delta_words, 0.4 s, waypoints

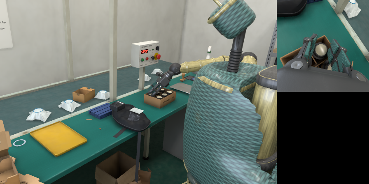R 118 616 1516, -68 73 -7, -10 0 99, 42. Base. Camera 1462, 2 38 93, 100 -4 0

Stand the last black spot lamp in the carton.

R right 0 open 15 B500500500
